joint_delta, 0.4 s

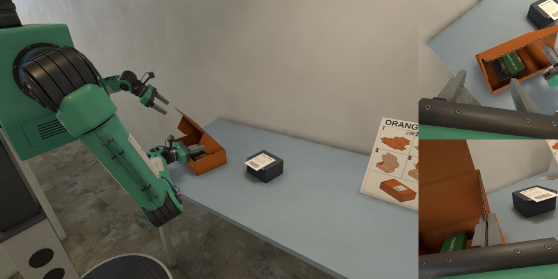R joints 15 16 -65 89 -68 -80 101, 559 -96 133, 94 -33 -6, -34 -94 -6, 2. L joints 35 46 -53 123 34 -63 14, 561 141 272, 59 -37 -72, -70 -69 -21, 76. Torso joints 810. Base. Camera -69 -840 712, 59 64 -49, 70 -71 -8

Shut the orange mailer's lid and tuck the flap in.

R500499499496493496502498 L720382422385740294265500 B500500500
